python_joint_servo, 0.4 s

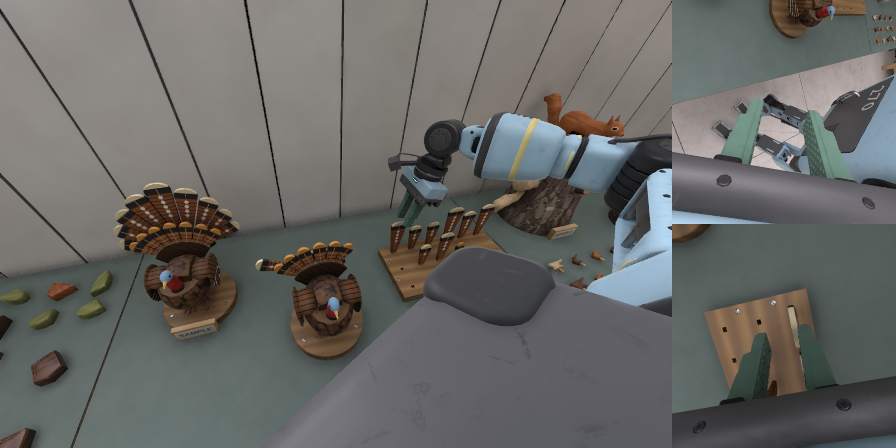R joints 126 88 -112 99 102 -76 -56, 413 -507 165, 10 23 -97, 91 -42 0, 26. L joints 79 73 -21 123 -47 90 13, 329 257 410, 0 -70 -71, -72 -49 49, 37. Torso joints 459. Base. Head -40 42. Camera 145 -54 583, 57 -48 -66, -64 -77 0
right.servo_j([2.200, 1.536, -1.951, 1.730, 1.779, -1.327, -0.985])
right.gripper.move(0.026)
left.servo_j([1.371, 1.277, -0.359, 2.147, -0.828, 1.571, 0.222])
left.gripper.move(0.037)
torso.move(0.459)
base.move(0.000, 0.000, 0.000)
head.move(-0.697, 0.725)

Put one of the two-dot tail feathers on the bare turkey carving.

right.servo_j([2.117, 1.594, -1.977, 1.527, 1.976, -1.237, -1.315])
